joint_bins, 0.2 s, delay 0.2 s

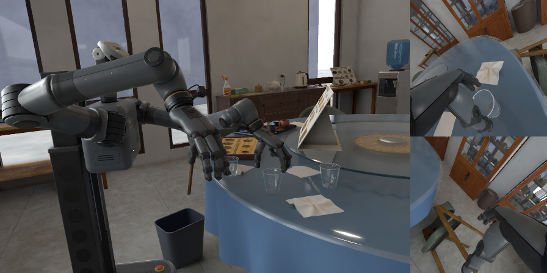R joints 79 138 -70 109 -93 77 -127, 377 -560 1001, 1 0 -100, 50 -87 1, 96, tips 17 -13 122, 29 106 123, 6 107 125, -18 107 121. L joints 76 4 -54 68 45 -72 35, 625 -212 856, 0 0 -100, -81 59 0, 80, tips 17 2 123, 28 -95 125, 6 -95 125, -13 -41 67. Torso joints 484. Base. Camera 343 -1183 1212, 6 97 -23, 99 -8 -7

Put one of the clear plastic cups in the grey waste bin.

128 128 128 128 128 128 128 255 128 128 128 128 128 128 128 128 128 128 128 128 124 127 126 127 126 132 128 211 128 127 128 128 128 128 128 128 128 128 128 128 128 128 128 128
